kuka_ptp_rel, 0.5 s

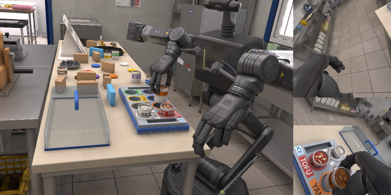R joints 110 17 -85 112 65 -90 85, 465 41 108, 0 0 -100, 98 18 0, 44, tips 15 16 124, 24 75 126, 6 75 125, -11 42 56, -22 42 51. L joints 99 59 -70 72 75 -72 14, 637 450 123, 0 0 -100, -100 -4 0, 60, tips 16 -9 125, 24 -84 126, 7 -84 126, -10 -40 66, -21 -40 59. Torso joints 175. Base. Camera 1100 784 457, -56 -74 -37, -81 58 8

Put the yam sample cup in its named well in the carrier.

R: PTP_REL {A1 -3.13, A2 0.02, A3 -2.75, A4 0.98, A5 -4.21, A6 1.61, A7 1.75}
R: GRIP(29.5)
L: GRIP(60.4)
